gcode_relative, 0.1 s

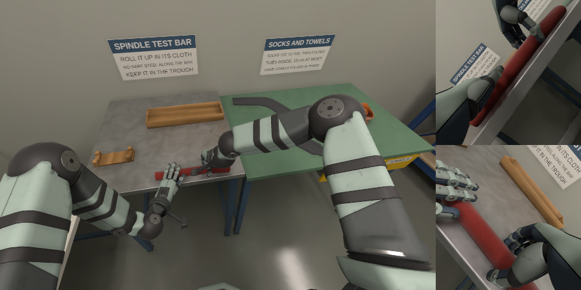R 548 -47 876, -2 10 -99, 99 13 -1, 47, tips 13 10 105, 18 69 105, 3 70 105, -10 69 102. L 506 78 839, 50 -13 -86, -83 22 -51, 23, tips 47 -87 63, 22 -118 85, 4 -129 86, -15 -122 82. Base. Camera 133 -14 1463, 66 -12 -74, -18 -98 0

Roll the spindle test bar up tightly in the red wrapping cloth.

T1 G91 G1 X0.0 Y0.0 Z0.0 A0.0 B0.0 C0.0 S40.8
T1 M100 (thumb) 0.0 5.3 0.0
T1 M100 (index) 0.0 -2.9 0.0
T1 M100 (middle) -0.3 -1.6 0.0
T2 G91 G1 X3.8 Y-1.0 Z6.8 A0.1 B2.3 C0.4 S21.1
